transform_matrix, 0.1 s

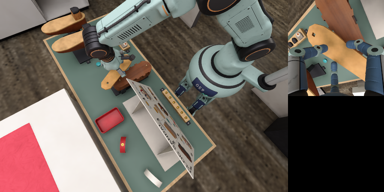R 371 -404 160, -30 -5 -95, 93 19 -31, 55, tips 0 -30 141, 36 14 143, -36 14 143. Base. Camera 594 -98 746, -31 -17 -94, -65 75 7
matrix: -0.199 0.932 -0.304 0.371 0.980 0.192 -0.053 -0.404 0.009 -0.308 -0.951 0.160; gripper: 0.055; thumb: 0.000 -0.030 0.141; index: 0.036 0.014 0.143; middle: -0.036 0.014 0.143
base: 0.000 0.000 0.000

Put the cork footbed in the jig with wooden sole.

matrix: 0.080 0.932 -0.354 0.329 0.997 -0.071 0.038 -0.366 0.011 -0.356 -0.935 0.159; gripper: 0.040; index: 0.021 0.012 0.139; middle: -0.020 0.012 0.138
